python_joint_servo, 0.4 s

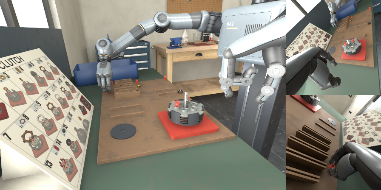R joints 91 45 -137 42 12 56 86, 718 -233 38, 0 0 -100, 41 91 0, 11, tips 17 33 123, 25 61 124, 6 60 124, -13 40 67. L joints 40 82 -20 96 110 -78 -36, 570 355 186, 0 1 -100, -53 85 1, 21, tips 17 -21 123, 26 -72 125, 6 -44 75, -13 -41 66. Torso joints 578. Base. Camera 849 541 310, -35 -86 -38, -92 40 -6
right.servo_j([1.580, 0.779, -2.394, 0.734, 0.206, 0.981, 1.492])
right.gripper.move(0.011)
right.move_thumb(0.017, 0.033, 0.123)
right.move_index(0.025, 0.061, 0.124)
right.move_middle(0.006, 0.060, 0.124)
right.move_ring(-0.013, 0.040, 0.067)
left.servo_j([0.690, 1.428, -0.352, 1.680, 1.927, -1.355, -0.623])
left.gripper.move(0.021)
left.move_thumb(0.017, -0.021, 0.123)
left.move_index(0.026, -0.072, 0.125)
left.move_middle(0.006, -0.044, 0.075)
left.move_ring(-0.013, -0.041, 0.066)
torso.move(0.578)
base.move(0.000, 0.000, 0.000)

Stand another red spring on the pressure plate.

right.servo_j([1.579, 0.779, -2.394, 0.732, 0.206, 0.982, 1.492])
right.gripper.move(0.000)
right.move_thumb(0.017, 0.035, 0.124)
right.move_index(0.025, 0.059, 0.124)
right.move_middle(0.006, 0.054, 0.125)
right.move_ring(-0.013, 0.041, 0.066)
left.move_thumb(0.017, -0.020, 0.123)
left.move_middle(0.006, -0.043, 0.074)
